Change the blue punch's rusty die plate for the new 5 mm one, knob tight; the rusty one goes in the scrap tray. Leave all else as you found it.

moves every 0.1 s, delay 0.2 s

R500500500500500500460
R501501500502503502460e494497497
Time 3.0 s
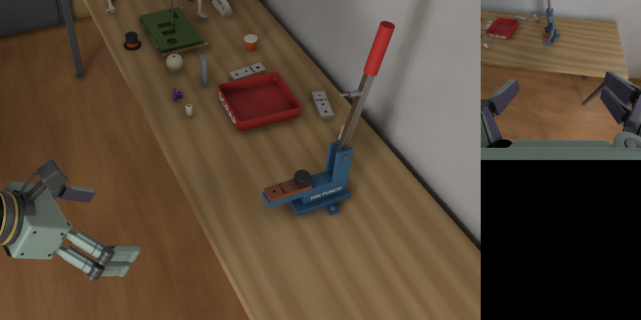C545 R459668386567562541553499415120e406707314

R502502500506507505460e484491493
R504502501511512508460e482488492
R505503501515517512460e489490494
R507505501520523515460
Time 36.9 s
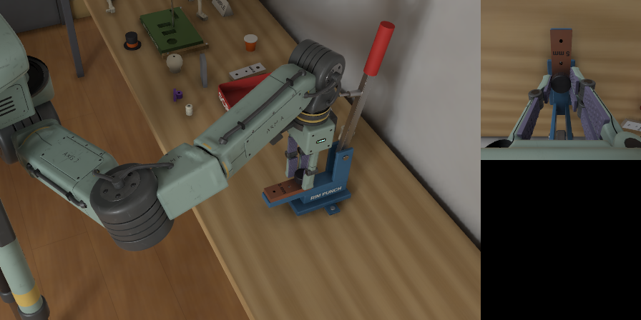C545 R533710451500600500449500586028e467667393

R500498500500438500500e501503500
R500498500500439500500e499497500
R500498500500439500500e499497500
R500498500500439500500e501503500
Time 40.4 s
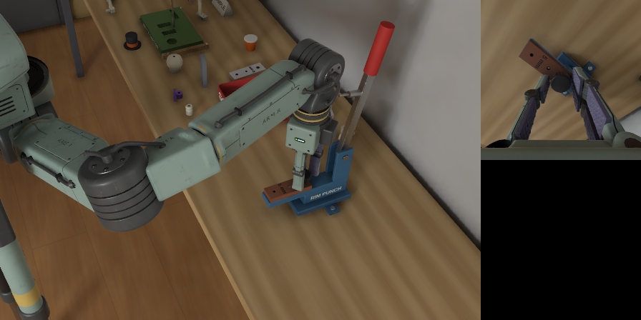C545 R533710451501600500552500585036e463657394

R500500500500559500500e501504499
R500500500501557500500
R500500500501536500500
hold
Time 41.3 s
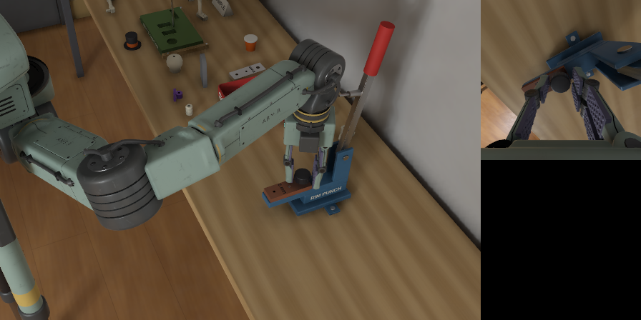C545 R533710451500600500600500493036e463656394

R500500500500473500500
R500500500500451500500e504510499
R500500500499441500500
R500500500499438500500
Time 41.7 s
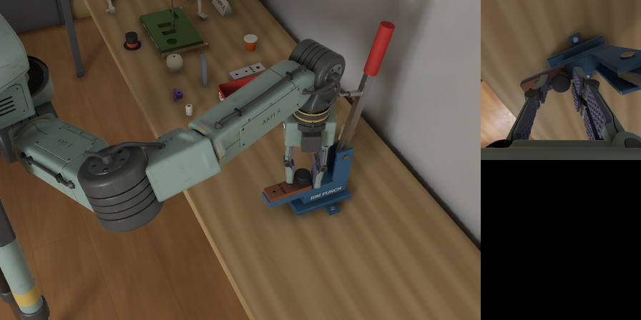C545 R533710451500600500599500511036e464658394

R500500501500438500500e506516499
R500500500500438500500
R500500500500439500500e504511500
R500500500500438500500e502505500
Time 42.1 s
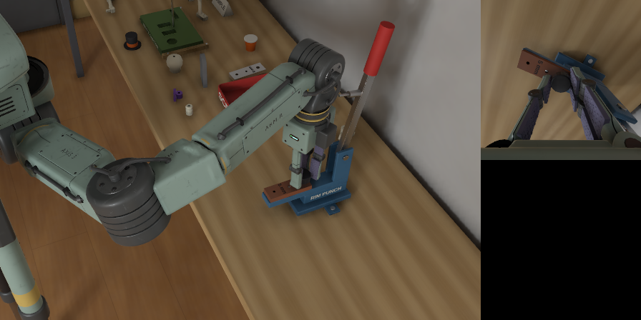C545 R533710451500600500555500584029e465664393

R500500500500438500490e499496500
R500500500500439500500e500499500
R500500500500438500500e501503500
R500499500500439500500e499495501
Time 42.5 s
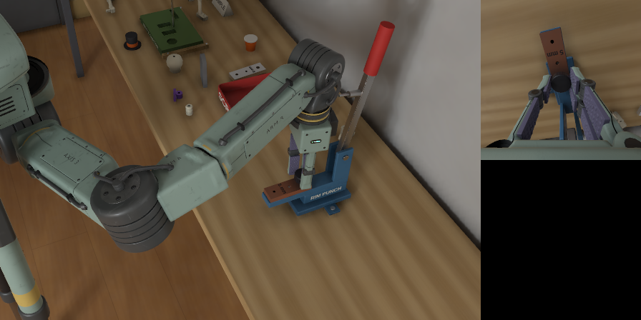C545 R533710451500600500469500595028e466666393

R500499500500438500500
R500499500500439500500e502505500
R500499500500439500500e499495501
R500499500500440500500e499494501
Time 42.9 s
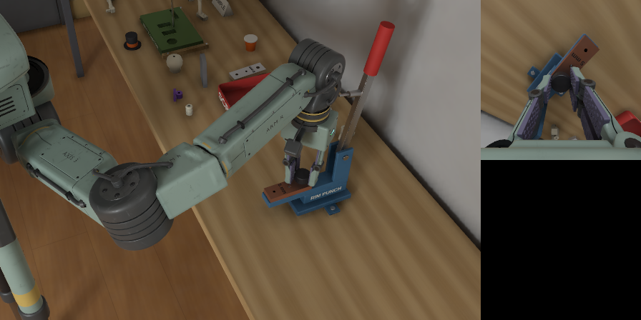C545 R533710451500600500406500534028e466667393

R500499500500438500500
R500499499500439500500e500500500
R500499499500439500500e498494500
R500499499500442500500
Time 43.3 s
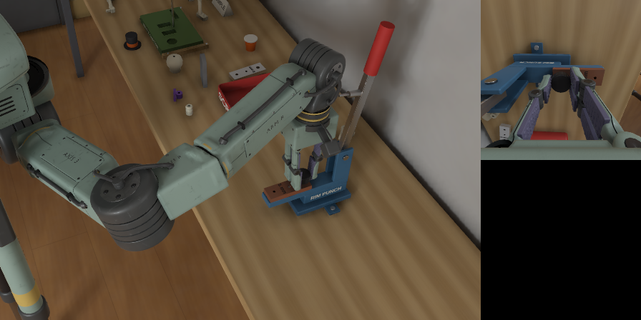C545 R533710452500600500414500448028e467667393

R500499500500463500500e501504500
hold
hold
hold
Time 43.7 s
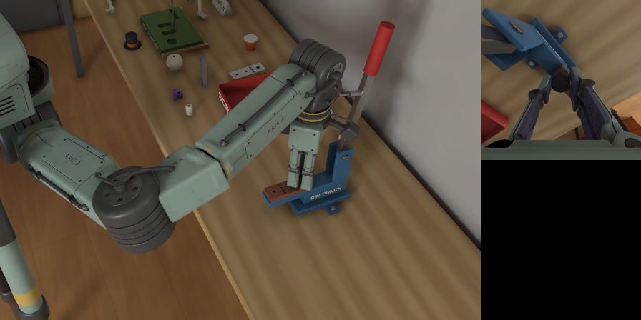C545 R533710452500600500473500404028e467667393

R501499500500506499510
R500499500500516500507
R500499500500534500500e499493501
R500499500500550500500e496486501
